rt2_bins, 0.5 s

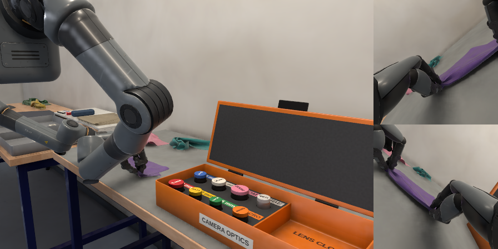R 389 -58 28, 50 4 -87, 87 7 50, 0, tips 18 33 123, 23 47 124, 6 44 123, -14 42 56. L 432 128 29, 49 -12 -86, -84 20 -51, 0, tips 17 -34 124, 24 -49 124, 6 -48 125, -14 -43 56. Camera -159 -885 397, 67 71 -21, 73 -68 0

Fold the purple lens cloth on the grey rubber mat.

0 126 128 129 128 128 127 255 128 125 129 128 132 129 128 132 128 128 128 128 128 128 129 128 128 128 255 128 132 129 128 124 130 128 124 129 128 128 129
